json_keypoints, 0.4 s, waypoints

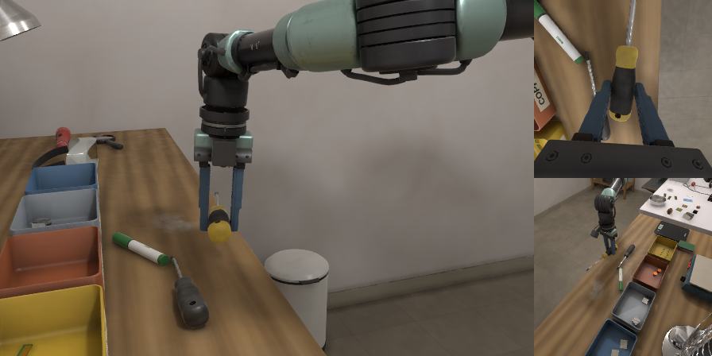R 464 -262 974, 8 -2 -100, -98 19 -8, 33. Camera 618 420 1262, -30 -90 -30, -95 32 0
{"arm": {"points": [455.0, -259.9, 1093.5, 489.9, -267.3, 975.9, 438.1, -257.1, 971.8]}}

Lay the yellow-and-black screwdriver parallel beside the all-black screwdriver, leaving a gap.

{"arm": {"points": [447.1, -165.3, 1083.1, 465.5, -165.2, 964.1, 445.2, -164.7, 962.7]}}
